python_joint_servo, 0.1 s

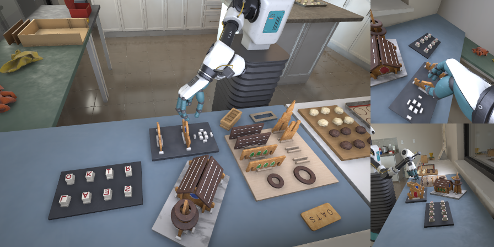R joints 50 29 77 -9 -100 66, 565 -537 149, 22 3 -98, 13 -99 0, 22, tips 15 28 124, 24 65 125, 6 65 125, -10 40 66, -22 39 60. Torso joints 304. Base. Camera 1072 -681 624, -69 17 -70, 20 98 4
arm.servo_j([0.867, 0.506, 1.346, -0.154, -1.738, 1.154])
arm.gripper.move(0.022)
arm.move_thumb(0.015, 0.028, 0.124)
arm.move_index(0.024, 0.065, 0.125)
arm.move_middle(0.006, 0.065, 0.125)
arm.move_ring(-0.010, 0.040, 0.066)
arm.move_little(-0.022, 0.039, 0.060)
torso.move(0.304)
base.move(0.000, 0.000, 0.000)

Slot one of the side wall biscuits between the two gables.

arm.servo_j([0.901, 0.448, 1.353, -0.177, -1.705, 0.994])
arm.move_thumb(0.015, 0.028, 0.125)
arm.move_index(0.023, 0.065, 0.126)
arm.move_middle(0.006, 0.064, 0.125)
arm.move_little(-0.021, 0.039, 0.059)
